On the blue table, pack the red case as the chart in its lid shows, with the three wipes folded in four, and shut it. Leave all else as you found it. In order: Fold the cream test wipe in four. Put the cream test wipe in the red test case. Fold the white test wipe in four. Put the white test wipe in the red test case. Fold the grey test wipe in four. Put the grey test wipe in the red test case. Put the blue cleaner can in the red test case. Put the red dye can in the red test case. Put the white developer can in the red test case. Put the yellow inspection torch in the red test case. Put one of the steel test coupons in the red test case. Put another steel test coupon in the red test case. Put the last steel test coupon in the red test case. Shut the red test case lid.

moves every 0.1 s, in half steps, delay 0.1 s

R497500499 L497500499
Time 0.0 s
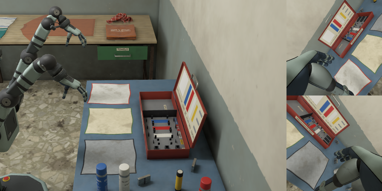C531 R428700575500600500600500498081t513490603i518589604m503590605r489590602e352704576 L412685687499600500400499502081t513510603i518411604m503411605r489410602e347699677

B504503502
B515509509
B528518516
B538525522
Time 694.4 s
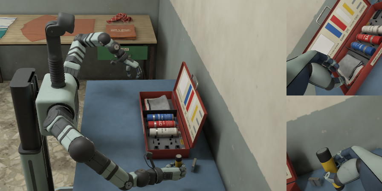C531 R546748522541532585591488460021t513521604i518554605m503555605r490555602e451696480 L493727677508600499401508509023t513479604i518443605m503443605r489443603e413691718

R490470531484484490500
R492476530484484490500
R491482528484484490500
R492488526484484490500
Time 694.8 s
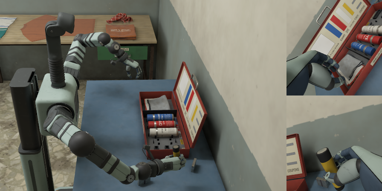C531 R544742528534539586594477474021t513521604i518554605m503555605r490555602e451691482 L493727677508600499401508509023t513479604i518443605m503443605r489443603e413691718

R493488528485484487500
R493488528485482487500
R491490528483482488500
R492490530482482489500
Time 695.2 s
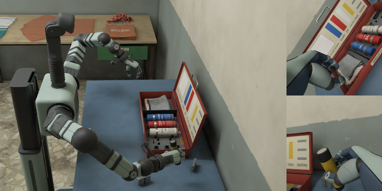C531 R542740534526547584593466490021t513521604i518554605m503555605r490555602e454689485 L493727677508600499401508509023t513479604i518443605m503443605r489443603e413691718

R492490530482482489500
R492490530483482486500
R492490530483482486500
R491490533482482489500
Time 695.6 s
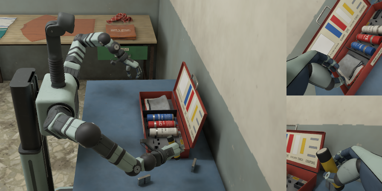C531 R541739541520556580590457508021t513521604i518554605m503555605r490555602e456686488 L493727677508600499401508509023t513479604i518443605m503443605r489443603e413691718

R491490533482482489500
R493492532483480486500
R493492532483480486500
R493494532481480487500
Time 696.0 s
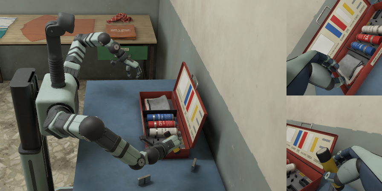C531 R539738548515566574583451527021t513521604i518554605m503555605r490555602e459682493 L493727677508600499401508509023t513479604i518443605m503443605r489443603e413691718

R494494534481480487500
R492494535481480487500
R494494534481482487500
R494494534481482487500
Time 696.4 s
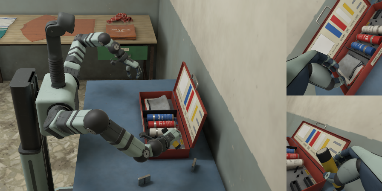C531 R538737555511575565572449547021t513521604i518554605m503555605r490555602e463678499 L493727677508600499401508509023t513479604i518443605m503443605r489443603e413691718

R494496534483480486500
R495498533483480486500
R495500533481480487500i499487496r500495498
R496500535481482487500
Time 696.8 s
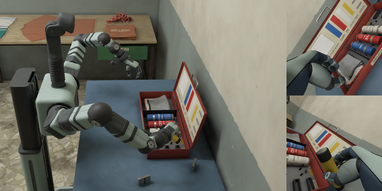C531 R538737563510583555558450564021t513521604i518554605m503555605r490555602e466675505 L493727677508600499401508509023t513479604i518443605m503443605r489443603e413691719

R494502536481482487500
R494504534481482487500
R495506533483482488500
R495508533483480488500
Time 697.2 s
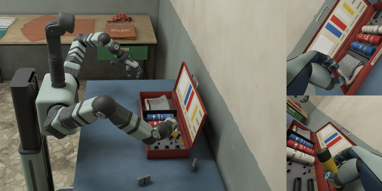C531 R537738570512589544544455578021t513521604i518554605m503555605r489554602e468672514 L493727677508600499401508509023t513479604i518443605m503443605r489443603e413691719

R495508531483480488500
R495510531483482488500
R495512531483484488500
R494512529483484488500
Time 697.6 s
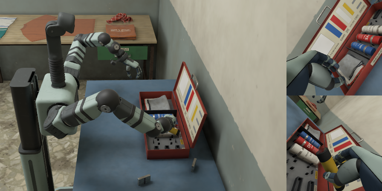C531 R536741577514593534527463589021t513521604i518554605m503555605r489554601e471670522 L493727677508600499401508509023t513479604i518443605m503443605r489443603e413691719

R496512529483484488500
R496514529483484488500
R496516529484484490500
R495516527484484490500
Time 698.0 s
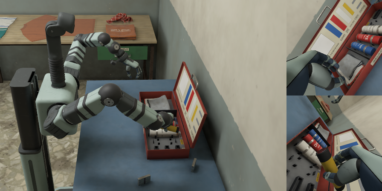C531 R536745584519595524513473596021t513521604i518554605m503555605r489554601e472669531 L493727677508600499401508509023t513479604i518443605m503443605r489443603e413691719

R494514525486484489500
R496514524486486489500
R496516524487488491500
R495520522493492494500
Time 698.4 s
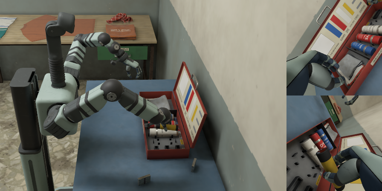C531 R536748590524596515500484599021t513521604i518554605m503555605r489554601e473669539 L493727677508600499401508509023t513479604i518443605m503443605r489443603e413691719

R496526520
R498532519
R496534520
R495538518t499524492r501496499
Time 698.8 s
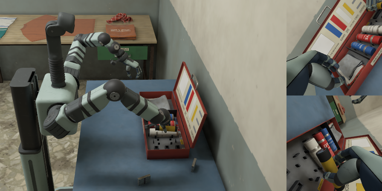C531 R535755595525596514497486599021t513521604i518554605m503555605r489554601e476672544 L493727677508600499401509509023t513479604i518443605m503443605r489443603e413691719

R497538517
R497538517
R498534514
R496520506
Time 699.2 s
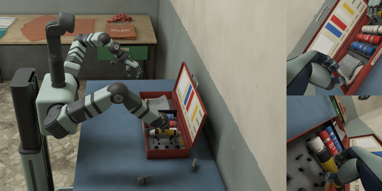C531 R535764599525596514497486599021t512521604i518554605m503555605r490554602e479677548 L493727677508600499401508509023t513479604i518443605m503443605r489443603e413691719

hold
R497498497
hold
hold
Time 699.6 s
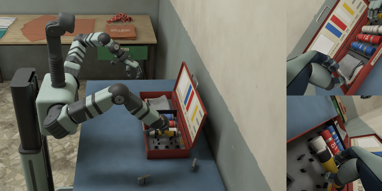C531 R535766599525596514497486599021t512521604i518554605m503555605r490554602e480678548 L493727677508600499401509509023t513479604i518443605m503443605r489443603e413691719

hold
hold
R498500496
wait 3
R499502498499498498500
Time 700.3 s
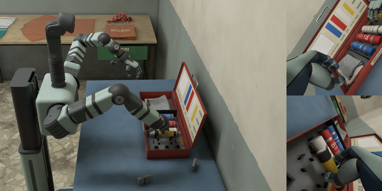C531 R535766599525596514497486599021t512521604i518554605m503555605r490554602e480679548 L493727677508600499401508509023t513479604i518443605m503443605r489443603e413691719

R498506496499496498500
R497510497499494498500
R499512498501494497500
R499512498501494497500
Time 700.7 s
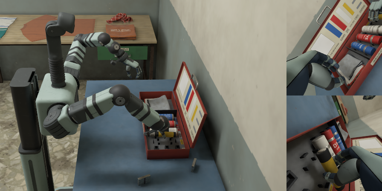C531 R535768599526595515494487599021t512521604i518554605m503555605r490554602e480680548 L493727677508600499401509509023t513479604i518443605m503443605r489443603e413691719

R498512496501494497500
R498512496501494497500
R499508498500494500500
R497504499500496500500
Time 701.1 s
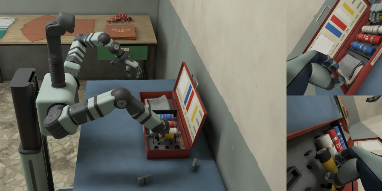C531 R535771599527595516489486598021t512521604i518554605m503555605r490554602e482683548 L493727677508600499401508509023t513479604i518443605m503443605r489443603e413691719

hold
hold
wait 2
R498502496
R498506496
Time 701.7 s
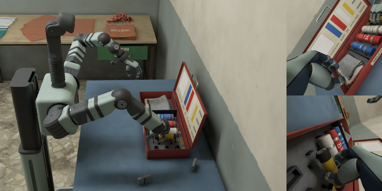C531 R535771599526595517488486598021t512521604i518554605m503555605r490554602e482684548 L493727677508600499401509509023t513479604i518443605m503443605r489443603e413691719

R497506499
R497506499
R497508499
R498510496
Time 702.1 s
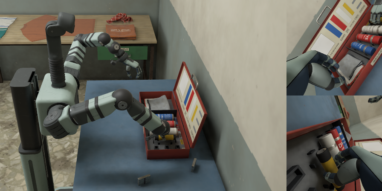C531 R535773599526595517488486598021t512521604i518554605m503555605r490554602e483685548 L493727677508600499401508509023t513479604i518443605m503443605r489443603e413691719

R498510496
R499508498
R497508499
R497510499
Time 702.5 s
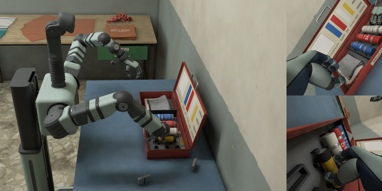C531 R535775599526595517488486598021t512521604i518554605m503555605r490554602e484687548 L493727677508600499401508509023t513479604i518443605m503443605r489443603e413691719

R497510499
R497506499
R497498499
R499498498t501524492i500487495m500492497
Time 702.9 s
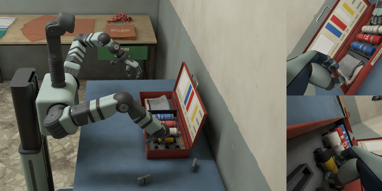C531 R535777599527595517488486598021t512521604i518554605m503555605r490554602e484688549 L493727677509600499401509509023t513479604i518443605m503443605r489443603e413691719

hold
hold
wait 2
R498498496t501522493i499489496m501493498
R497498495t500510498i499495499m500497499r500498499
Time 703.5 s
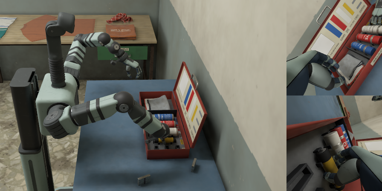C531 R535777599526595517488486598021t512521604i518554605m503555605r490555602e484688549 L493727677508600499401508509023t513479604i518443605m503443605r489443603e413691719

Rt500499500i501500500m499500500r500501500
Ri501500500m500501500
Rt500499500i500500499r500501500
Ri500500499m500501500r500501500
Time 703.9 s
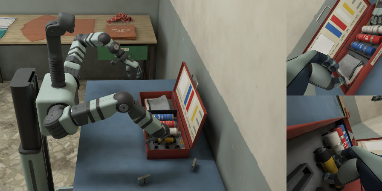C531 R535777599526595517488486598024t513519604i519556606m503557606r490556602e484688548 L493727677508600499401509509023t513479604i518443605m503443605r489443603e413691719

Rt500498500i500501500m500502500r500502500
Rt500495500i500504500m500505499r500504500
Rt500494499i500504500m500504499
Rt500494500m500502500
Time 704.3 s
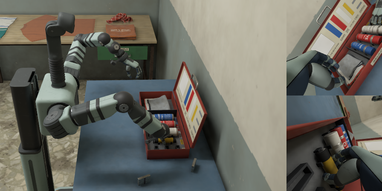C531 R535777599526595516488486598029t512518604i519558605m503560605r490559602e484688548 L493727677508600499401509509023t513479604i518443605m503443605r489443603e413691719

Ri500501500
Rt500499500
Ri500499500
R497498499m500501500
R497490499
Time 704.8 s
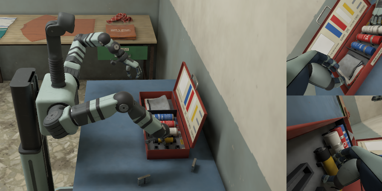C531 R535777599526595516488486598034t512514604i519560605m503561605r490560602e484688548 L493727677508600499401509509023t513479604i518443605m503443605r489443603e413691719

R498480496t500501500
R497472495
R497470495t500502500i500501500r500501500
R497466493t500502501i499501500
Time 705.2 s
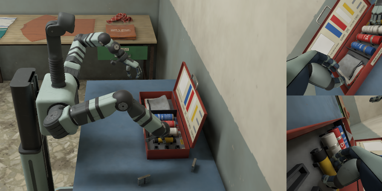C531 R535774598527595517488486598033t512514604i519559605m503561605r490560602e483685548 L493727677508600499401508509023t513479604i518443605m503443605r489443603e413691719

R496464491t500502501
R496464491t500502500i499501500
R497464488m501500500
R496464486t500501500
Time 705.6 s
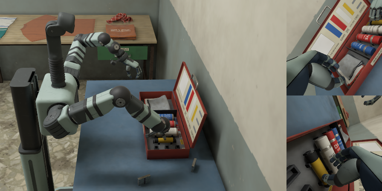C531 R535766597527595517488486598032t513516605i518560605m503562605r490561602e481680547 L493727677508600499401509509023t513479604i518443605m503443605r489443603e413691719

R498466486
R498468486
R498472486
R499474487
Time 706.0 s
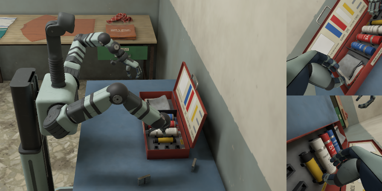C531 R535759594526595516488486598031t513517605i518561605m504562605r490561602e478675545 L493727677508600499401509509023t513479604i518443605m503443605r489443603e413691719

R497478488
hold
hold
hold
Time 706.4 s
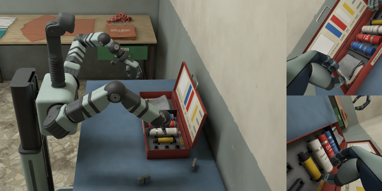C531 R534755592527595516488486598031t513517605i518561605m504562605r490561602e476673543 L493727677508600499401509509023t513479604i518443605m503443605r489443603e413691719

hold
R499494494500508500500t500497500i500503500m500503500r500504500
R500490487501516502500
R501488484502520504500
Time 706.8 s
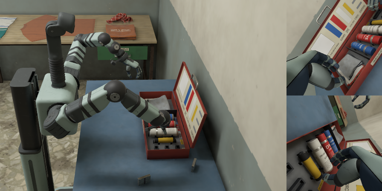C531 R535754592527595515492486599034t513516605i518562605m504563605r490563602e476672543 L493727677508600499401508509023t513479604i518443605m503443605r489443603e413691719

R505488482502522504500r500501500
R504488480502522504500
R504486480502522504500
R504488480502524504500
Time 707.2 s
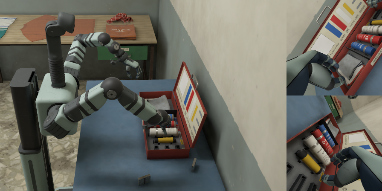C531 R536752588526596512509485598037t512515605i518564605m504564606r490565602e473669542 L493727677508600499401509509023t513479604i518443605m503443605r489443603e413691719

R506488480502526504500
R507488477503528505500
R507488477504528505500
R509490476504530505500
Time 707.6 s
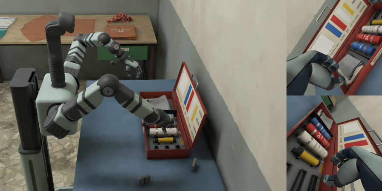C531 R538749584525596509529484594037t512515605i518564605m504564606r490565602e470665541 L493727677508600499401509509023t513479604i518443605m503443605r489443603e413691719

R509492476503530505500
R511492477503530505500
R511492477503532505500
R511494475501532506500
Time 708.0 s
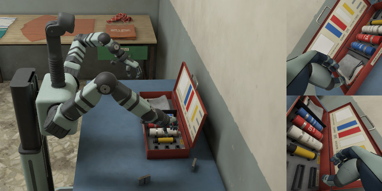C531 R540748579523597506551483584037t512515605i518564605m504564606r490565602e467662541 L493727677508600499401508509023t513479604i518443605m503443605r489443603e413691719

R512494473500532504500
R512496473502534504500
R512498474503534505500
R514500474503534505500
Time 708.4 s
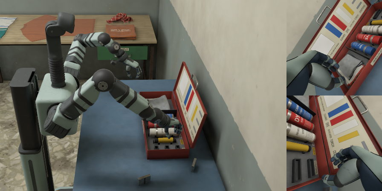C531 R543747573520598502572485568037t512515605i518564605m504564606r490565602e465660542 L493727677508600499401508509023t513479604i518443605m503443605r489443603e413691719

R515500471503534505500
R514502467503534505500
R515502466503534505500
R516504468503534505500
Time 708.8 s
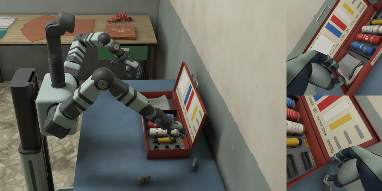C531 R547747567515599499587487547037t513515605i518564605m504564606r490565602e464659544 L493727677508600499401508509023t513479604i518443605m503443605r489443603e413691719

R517504470503534505500
R517506470503532505500
R518506472503532505500
R519508474503530505500
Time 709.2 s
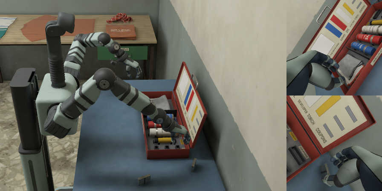C531 R551749560511599498597490523037t513515605i518564605m504564606r490565602e466660546 L493727677508600499401509509023t513479604i518443605m503443605r489443603e413691719

R520508477503530505500
R519508480500530504500
R519508484500528504500
R521508488503526505500
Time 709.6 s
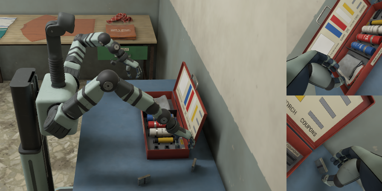C531 R555751556506600498600494500037t513515605i518564605m504564606r490565602e469664549 L493727677508600499401508509023t513479604i518443605m503443605r489443603e413691719

R522510490502526504500
R523518492502522504500
R526524495502518504500
R529530496501516502500
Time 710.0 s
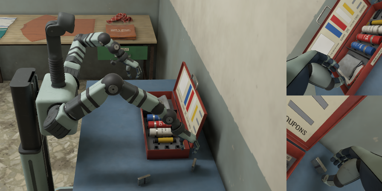C531 R561754554502600499598498481037t513515605i518564605m504564606r490565602e473669551 L493727677509600499401509509023t513479604i518443605m503443605r489443603e413691719

R529534496501516502500
R530532497501516502500
R526530499501514502500
R514518498
